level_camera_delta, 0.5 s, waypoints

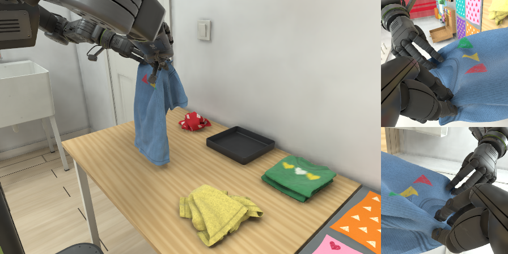R -80 182 844, 45 55 70, -77 -16 62, 0, tips 15 35 103, 23 47 106, 3 48 106, -11 41 103, -23 42 92. L -162 180 933, 71 57 42, -56 10 82, 0, tips 12 -33 106, 18 -44 106, 3 -44 106, -11 -39 103, -24 -40 92. Base. Camera 1311, 0 42 91, 100 1 0

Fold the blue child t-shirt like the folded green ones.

R501482500500500500499t501522489i494486493m501491495r500501500l500500500 L500483500500500500500t504472487i498516493m501508496r500500500l500500500 B500500500
